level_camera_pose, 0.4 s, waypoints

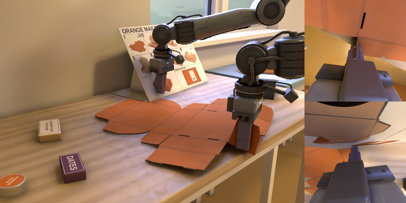R 30 312 1126, -5 100 2, 60 1 80, 0. L 222 325 687, -2 100 1, 48 0 88, 7. Base. Camera 1133, 0 30 95, 100 0 0
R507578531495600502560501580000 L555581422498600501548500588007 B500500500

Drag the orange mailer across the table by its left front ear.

R506579535493600504561501579000 L558582422500600501548499588000
